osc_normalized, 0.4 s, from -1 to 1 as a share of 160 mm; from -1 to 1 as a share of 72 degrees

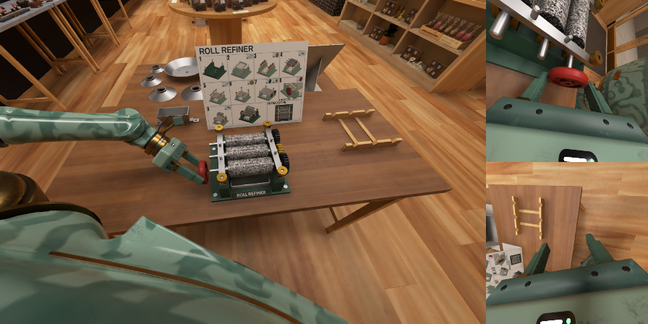R 524 -383 1147, 34 0 -94, -63 -75 -22, 71. L 330 243 909, 6 -79 -61, -75 -44 50, 71. Base. Camera 150 29 1319, 53 23 -82, 40 -92 0

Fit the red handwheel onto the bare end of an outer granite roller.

[0.000, 0.000, 0.000, 0.000, 0.000, 0.000, -0.28, 0.030, -0.017, 0.002, 0.000, 0.000, 0.008, -0.11, 0.000, 0.000, 0.000]
